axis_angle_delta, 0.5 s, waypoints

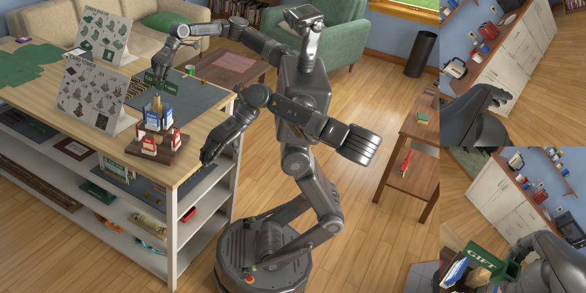R 562 -135 347, 18 8 -98, 34 93 14, 27, tips 15 25 124, 24 67 125, 6 67 125, -10 43 55, -22 42 51. L 277 429 415, 0 0 -100, -86 -51 0, 96, tips 15 12 123, 21 -106 124, 4 -106 125, -13 -107 122, -28 -104 102. Base. Camera 266 1403 1183, 1 -80 -60, -100 -7 7

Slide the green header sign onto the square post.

right position: 0.6 1.9 -0.2; rotation: 0.02 -0.07 1.00 6.6; gripper: 1.3; thumb: 0.1 1.4 -0.3; index: -0.2 -0.6 -0.2; middle: -0.1 -0.7 -0.2; ring: 0.0 -0.1 0.0; little: 0.1 0.0 0.0
left position: 0.0 0.0 0.0
base: 0.0 0.0 0.0
